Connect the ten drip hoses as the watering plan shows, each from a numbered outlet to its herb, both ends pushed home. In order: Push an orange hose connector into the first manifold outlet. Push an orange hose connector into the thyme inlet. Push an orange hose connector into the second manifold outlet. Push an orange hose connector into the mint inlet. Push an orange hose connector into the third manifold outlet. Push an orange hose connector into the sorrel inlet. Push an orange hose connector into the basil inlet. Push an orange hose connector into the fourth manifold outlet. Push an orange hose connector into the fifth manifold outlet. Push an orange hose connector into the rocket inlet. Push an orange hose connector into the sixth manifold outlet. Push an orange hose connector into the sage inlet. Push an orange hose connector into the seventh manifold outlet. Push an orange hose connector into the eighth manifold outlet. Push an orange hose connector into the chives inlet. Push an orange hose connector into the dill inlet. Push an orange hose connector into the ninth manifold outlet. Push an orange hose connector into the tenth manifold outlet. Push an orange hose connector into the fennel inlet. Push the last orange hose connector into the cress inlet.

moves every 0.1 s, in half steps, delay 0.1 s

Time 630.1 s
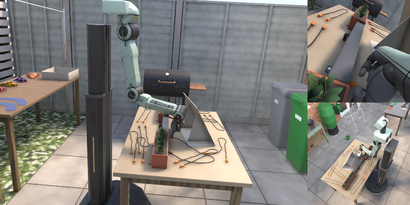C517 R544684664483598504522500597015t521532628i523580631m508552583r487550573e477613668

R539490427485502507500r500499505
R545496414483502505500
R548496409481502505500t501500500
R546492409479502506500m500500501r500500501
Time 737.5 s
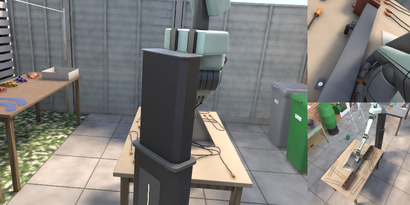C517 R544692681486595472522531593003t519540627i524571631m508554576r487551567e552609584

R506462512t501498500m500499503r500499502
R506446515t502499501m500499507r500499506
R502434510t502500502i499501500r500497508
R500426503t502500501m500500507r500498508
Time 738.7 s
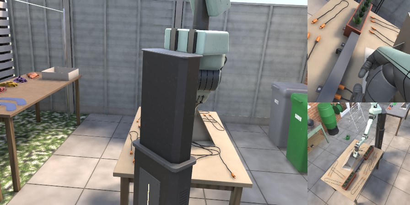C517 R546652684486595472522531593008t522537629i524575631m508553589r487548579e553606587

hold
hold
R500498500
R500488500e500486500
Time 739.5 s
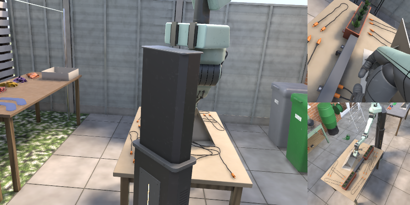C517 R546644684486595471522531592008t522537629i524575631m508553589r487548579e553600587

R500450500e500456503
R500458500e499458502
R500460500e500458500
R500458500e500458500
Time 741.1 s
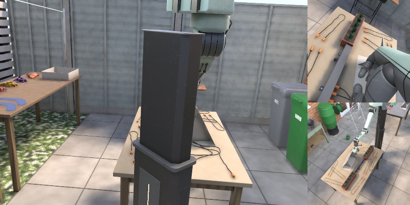C517 R546617684486595471522531592008t522537629i524575631m508553589r487548579e553571587

R503498461503480500500i500503500
R508510437504474501500t500498500
R512520419504470501500
R518536401504466501500
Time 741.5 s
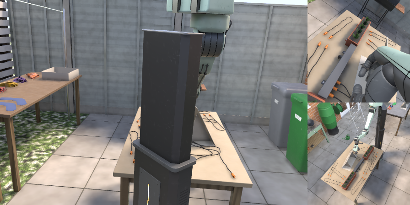C517 R547618674490596473508528596011t522535629i524578631m508553589r487548579e555580580

R523546392505464504500
R529554392505462504500
R533560396505462504500
R538564399502462504500
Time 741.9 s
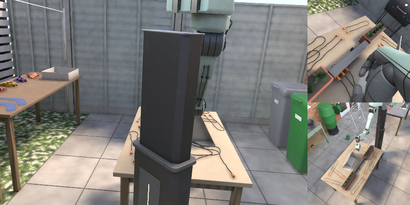C517 R553628651496597477481522596012t522535629i524578631m508553589r487548579e558597560

R543568403502464504500
R547570407502464504500
R550572410503464505500
R555570413503464505500
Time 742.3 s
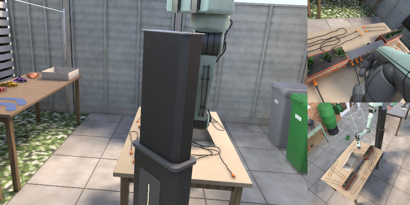C517 R562643630500598479454518587012t522535629i524578631m508553589r487548579e562607540

R558570416501466506500
R560570420501466506500
R563570422501466506500
R569566425502466504500
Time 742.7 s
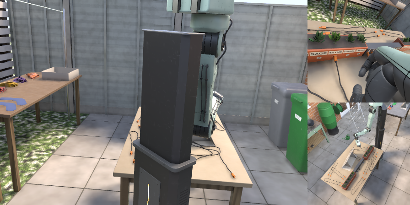C517 R575659612500598482432513572012t522535629i524578631m508553589r487548579e564611527

R573564426502466504500
R576562425499466504500
R581558426499466504500
R584552429499466504500
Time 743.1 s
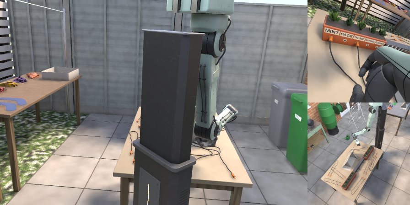C517 R591673595500599484415509552012t522535629i524578631m508553589r487548579e568611524

R586548429499466504500
R589542428499464504500
R591538430497462503500
R582528438497462503500
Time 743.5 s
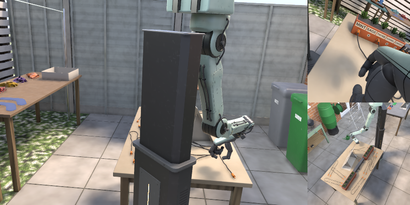C517 R610684579499599485404503528012t522535629i524578631m508553589r487548579e578609527

R567518449496464505500
R544512468496470502500
R523508485496476499500
R509502495496486499500
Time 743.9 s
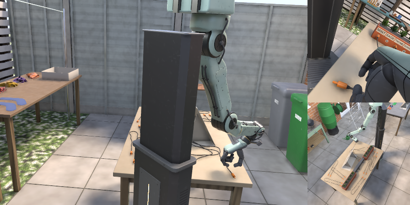C517 R623688569499599484400500504012t522535629i524578631m508553589r487548579e590603532

R503500500
R502500501498498499500
hold
R501500498
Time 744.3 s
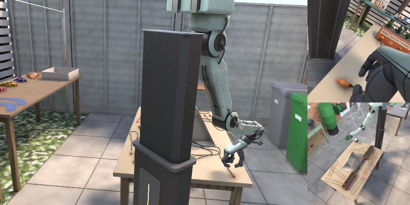C517 R623689568500598483400500499012t522535629i524578631m508553589r487548579e592602534

R500510490500504500500
R500522482500508500500
R500528477500510500500
R500528477501508498500
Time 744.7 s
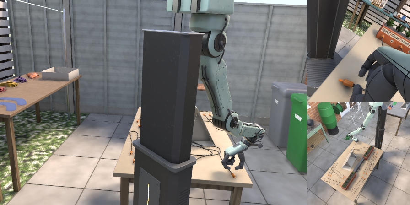C517 R623692566499598483400500503012t522535629i524578631m508553589r487548579e592602533

R500526484501504498500
R499524492500502500500
R500518497
R500514500
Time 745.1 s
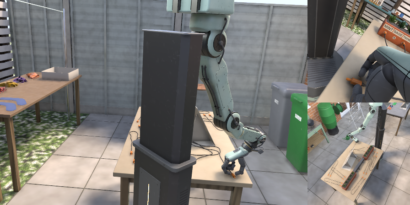C517 R623698563499599483400500506012t522535629i524578631m508553589r487548579e593602531

R502508501
hold
hold
Rt500502500i500499500
Rt500505500i500495500
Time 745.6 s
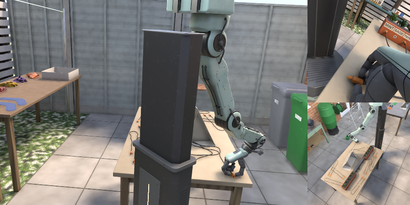C517 R624699563499599483400500506012t522535629i524578631m508553589r487548579e594601532

hold
Ri500495500
Ri501495500
Ri501495500
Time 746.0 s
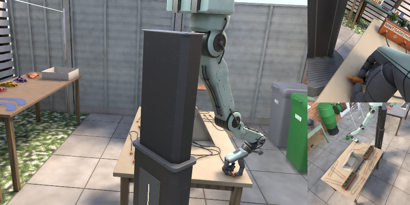C517 R624699563499599483400500506004t522540629i524573631m508553589r487548579e594601532

Rt500501500i501495500
Rt500499499i500498499
Rt501503497i501496497m500500497r500500498
Rt501507496i501494496m500499496r500500496
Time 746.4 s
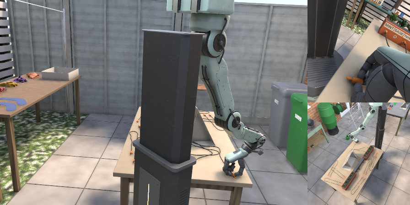C517 R623699563499599483400500506003t522539629i524570631m508553589r487548579e594602532

Rt501508496
R500496500t501509497i501493497m500500496r500500496
R500492500t501508497i501492497m500500496r500500497
R498486499m500500496r500500497
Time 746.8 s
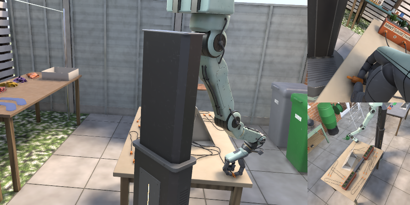C517 R624698563499599483400500506001t523541628i525569630m508552584r487549574e594602532

R500480500m500500496r500501497
R500472500m500500496r500501497
R500468500
R500470500m500500497r500501497
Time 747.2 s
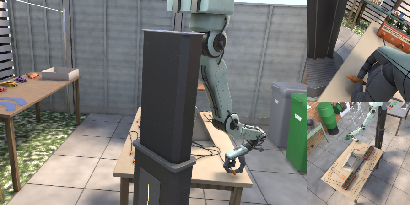C517 R623693563499599483400500506001t523541628i524569630m508552579r487549571e591603530

R500476500
R498488499m500501498r500501498
R500496500
hold
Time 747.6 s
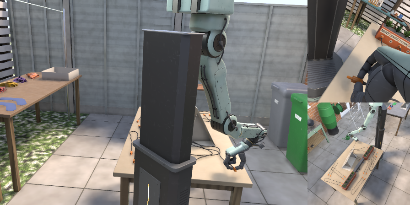C517 R623689563499599483400500506001t523541628i524569630m508553576r487551568e589605529

hold
hold
R487496516500512500500
R472494531500528500500
R454496547500540500500m500501499r500501499
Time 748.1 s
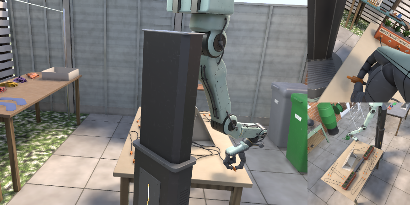C517 R622689564498599483400500510001t523541628i524569630m508553576r487551568e589605529

R438496560502548501500
R425494570503556500500
R417492574503562500500
R411488575503564500500
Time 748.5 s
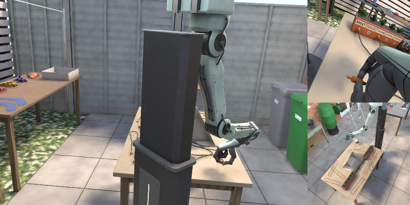C517 R610687577493599484410501544002t523541628i524569630m508554575r487552567e579609525

R412484573504564498500
R414482571506562499500
R415482570504560501500
R420486567503556500500
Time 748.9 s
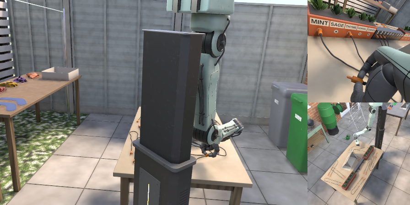C517 R590684594488599489440502580002t523541628i524569630m508554575r487552567e564613515

R424490565504550498500
R428492563506544499500
R431496563504540501500
R434500562503538500500
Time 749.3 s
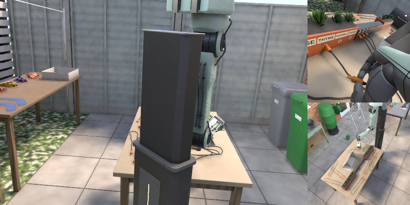C517 R573682608486599495475502597002t523541628i524569630m508554575r487552567e556614507

R435510561503536500500
R435518561503534500500
R438522558503530500500
R442530549504528501500
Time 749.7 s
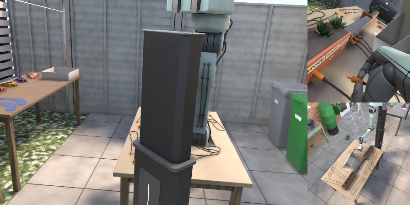C517 R559684622485599499502502600002t523541628i524569630m508554575r487552567e555614509

R453536536503524500500
R467532522503516500500
R480522509503510500500
R493510502
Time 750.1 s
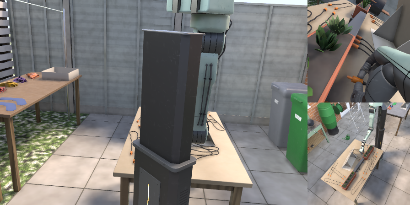C517 R549691631485599502520501598002t523541628i524569630m508554575r487552567e554613515

hold
R500500500
hold
R496500499
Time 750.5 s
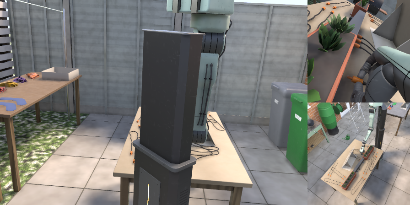C517 R548692631485599503522500598002t523541628i524569630m508554575r487552567e554613516

R487500500
R482500500
R483500502
R489500501
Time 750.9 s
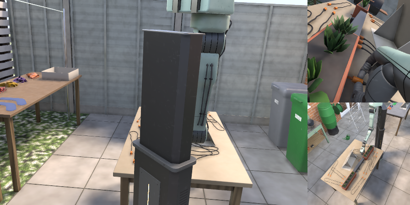C517 R545692631486599503522500598002t523541628i524569630m508554575r487552567e554613516

R492500501
R492500501
hold
hold
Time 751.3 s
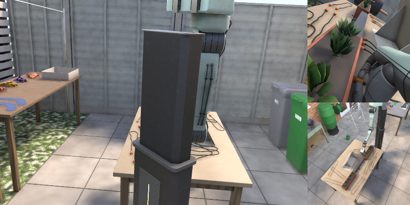C517 R543692631486599503522500598002t523541628i524569630m508554575r487552567e554613516

R496500499500502500500
R493500499500506500500t502513495i503486492m500499502r500500501
R491502498500510500500t503520490i505480487
R488502498500510500500t503521489i504479486m500500501
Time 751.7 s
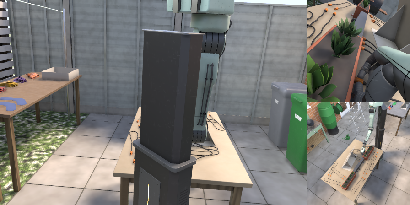C517 R543692631486599504524500597001t522541628i525569630m508554576r487552567e553613516

R486500499500508500500t504522489i504478486
R484500500500508500500m500501499
R484500500500510500500m500500499
R482500500500508500500i505478485
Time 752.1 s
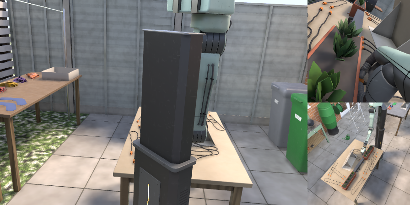C517 R541693631486599505531500595000t521543628i525568630m508554576r487552568e553613516

R480502499500504500500
R479502501t506521488i505478486r500500499
R476502501
R476502501
